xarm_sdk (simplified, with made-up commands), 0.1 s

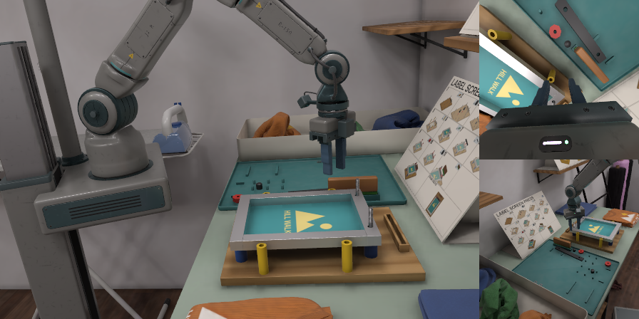R 543 -242 925, -1 -1 -100, 89 45 -1, 38. Base. Camera 148 -1045 1256, 20 93 -32, 96 -25 -10
arm.set_servo_cartesian([542.6, -242.0, 925.3, -179.3, 0.3, 116.9])
arm.set_gripper_position(290)
base.move(0.0, 0.0, 0.0)

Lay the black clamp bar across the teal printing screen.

arm.set_servo_cartesian([547.6, -188.0, 903.2, -179.4, -0.2, 134.9])
